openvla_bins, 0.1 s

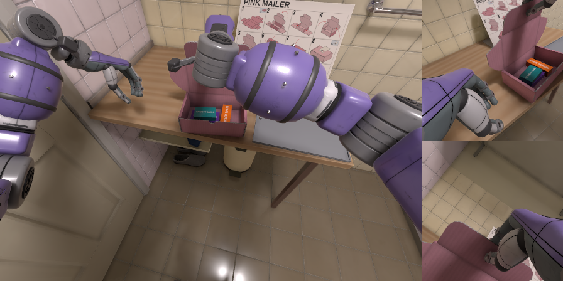R 14 -255 480, 8 -8 99, 8 -99 -9, 0, tips 15 39 123, 21 51 125, 3 51 125, -13 53 122. L -232 -133 514, 26 76 60, -48 64 -60, 28, tips 15 -26 124, 21 -68 125, 4 -69 125, -13 -69 121. Base. Head 7 53. Camera 1287, 0 -61 -79

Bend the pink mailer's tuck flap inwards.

128 132 128 141 130 128 0 128 128 128 128 128 128 128 128 128 128 128 128 128 128 128 128 128 128 74 128 128 128 128 128 128 128 128 128 128 128 128 128 128 128 128 128
